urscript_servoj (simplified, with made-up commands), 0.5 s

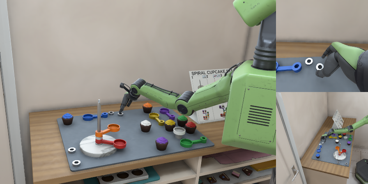R joints 44 28 51 -58 68, 690 -494 51, 40 13 -91, 31 -95 0, 34, tips 15 13 124, 15 80 125, 6 44 74, -10 40 66. Torso joints 728. Base. Camera 131 843 671, 31 -89 -34, -94 -34 5
servoj([0.7592, 0.4891, 0.8825, -1.0138, 1.1803])
rq_move(166)
set_thumb([0.015, 0.013, 0.124])
set_index([0.015, 0.080, 0.125])
set_middle([0.006, 0.044, 0.074])
set_ring([-0.010, 0.040, 0.066])
set_torso([0.728])
set_base([0.000, 0.000, 0.0000])

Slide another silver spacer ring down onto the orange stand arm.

servoj([0.7622, 0.4755, 0.7787, -0.9056, 1.1642])
rq_move(198)
set_thumb([0.015, 0.022, 0.124])
set_index([0.015, 0.071, 0.125])
set_base([0.000, 0.000, 0.0005])
